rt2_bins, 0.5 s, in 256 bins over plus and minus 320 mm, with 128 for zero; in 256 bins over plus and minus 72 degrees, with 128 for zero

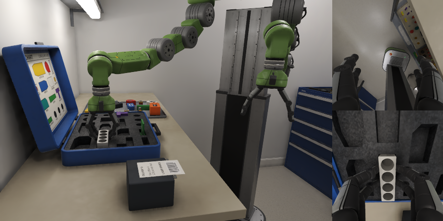R 667 -258 917, 0 0 -100, -75 66 0, 30, tips 18 -23 146, 18 23 146, -18 23 146, -18 -23 146. L 370 230 1026, 0 0 -100, 19 -98 0, 126, tips 18 74 147, 18 -74 147, -18 -74 147, -18 74 147. Base. Camera 1179 376 1225, -79 -55 -26, -58 82 3

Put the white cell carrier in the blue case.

0 128 128 126 128 128 128 224 128 125 129 128 133 130 128 132 130 128 123 130 128 128 128 128 128 128 0 128 128 128 128 128 128 128 128 128 128 128 128 128 128 128
